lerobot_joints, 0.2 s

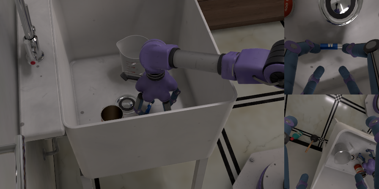R joints 46 -6 67 115 149 20, 709 -204 393, 0 0 -100, -20 98 0, 195, tips 0 -110 179, 109 0 179, 0 109 179, -109 0 179. L joints 31 -8 40 147 90 -60, 603 159 43, -8 -1 -100, 77 -63 -5, 65, tips 0 45 178, 45 -2 178, 0 -40 177, -40 0 177. Camera 329 986 1233, 23 -57 -79, -92 -38 1
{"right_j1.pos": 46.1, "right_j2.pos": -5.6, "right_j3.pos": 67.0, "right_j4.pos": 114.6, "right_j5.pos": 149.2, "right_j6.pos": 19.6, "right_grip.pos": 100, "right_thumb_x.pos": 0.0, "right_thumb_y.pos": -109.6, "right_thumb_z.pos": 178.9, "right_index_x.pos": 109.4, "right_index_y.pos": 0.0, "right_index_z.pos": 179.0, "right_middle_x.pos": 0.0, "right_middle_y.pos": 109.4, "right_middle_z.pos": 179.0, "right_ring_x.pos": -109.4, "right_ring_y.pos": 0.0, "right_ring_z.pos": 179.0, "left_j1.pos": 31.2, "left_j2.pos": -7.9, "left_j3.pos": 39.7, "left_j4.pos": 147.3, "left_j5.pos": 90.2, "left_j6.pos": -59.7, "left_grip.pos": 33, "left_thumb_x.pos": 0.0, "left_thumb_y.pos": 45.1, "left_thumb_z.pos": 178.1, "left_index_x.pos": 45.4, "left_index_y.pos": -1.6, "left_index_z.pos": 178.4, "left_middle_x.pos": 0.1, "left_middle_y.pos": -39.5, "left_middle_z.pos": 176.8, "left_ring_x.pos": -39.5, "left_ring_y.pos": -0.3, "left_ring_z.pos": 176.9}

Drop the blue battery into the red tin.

{"right_j1.pos": 46.1, "right_j2.pos": -5.6, "right_j3.pos": 67.0, "right_j4.pos": 114.6, "right_j5.pos": 149.2, "right_j6.pos": 19.6, "right_grip.pos": 100, "right_thumb_x.pos": 0.0, "right_thumb_y.pos": -109.6, "right_thumb_z.pos": 178.9, "right_index_x.pos": 109.3, "right_index_y.pos": 0.0, "right_index_z.pos": 179.0, "right_middle_x.pos": 0.0, "right_middle_y.pos": 109.3, "right_middle_z.pos": 179.0, "right_ring_x.pos": -109.3, "right_ring_y.pos": 0.0, "right_ring_z.pos": 179.0, "left_j1.pos": 30.4, "left_j2.pos": -8.1, "left_j3.pos": 42.5, "left_j4.pos": 146.1, "left_j5.pos": 92.9, "left_j6.pos": -60.9, "left_grip.pos": 26, "left_thumb_x.pos": 0.0, "left_thumb_y.pos": 41.8, "left_thumb_z.pos": 177.2, "left_index_x.pos": 39.7, "left_index_y.pos": 3.2, "left_index_z.pos": 176.9, "left_middle_x.pos": 0.1, "left_middle_y.pos": -40.0, "left_middle_z.pos": 177.0, "left_ring_x.pos": -38.9, "left_ring_y.pos": -0.3, "left_ring_z.pos": 177.1}
